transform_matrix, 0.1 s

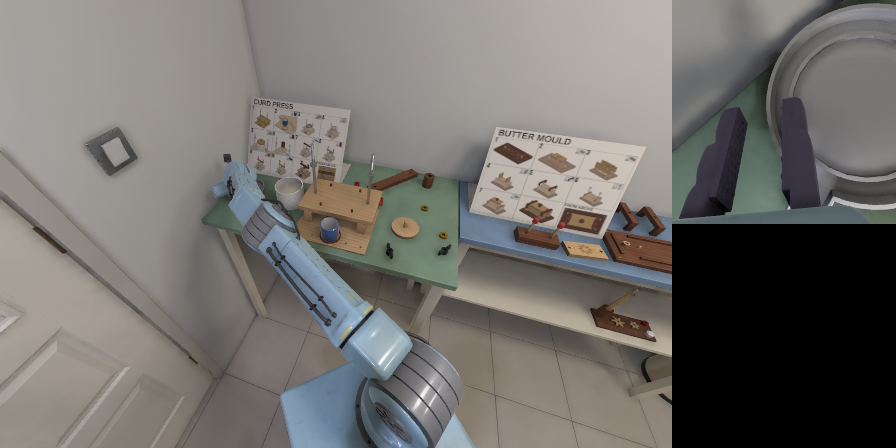R 899 207 55, 71 23 -67, 30 -95 0, 25. Base. Head -23 46. Camera 14 153 676, 64 -27 -72, -39 -92 0
matrix: 0.639 0.303 0.707 0.899 0.201 -0.953 0.227 0.207 0.743 -0.003 -0.670 0.055; gripper: 0.025
base: 0.000 0.000 0.000
head: -0.402 0.801

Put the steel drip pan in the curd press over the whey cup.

matrix: 0.639 0.298 0.709 0.901 0.198 -0.955 0.223 0.215 0.743 -0.002 -0.669 0.040; gripper: 0.014
